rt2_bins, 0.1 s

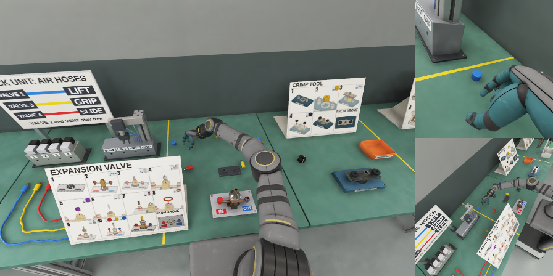R 639 187 40, -21 35 -92, 85 52 0, 20, tips 13 17 104, 13 62 105, 5 37 62. Base. Camera 18 149 738, 69 -7 -72, -11 -99 0

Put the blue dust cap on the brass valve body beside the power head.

0 128 128 128 128 128 128 192 128 128 128 128 128 128 128 128 128 142 139 128
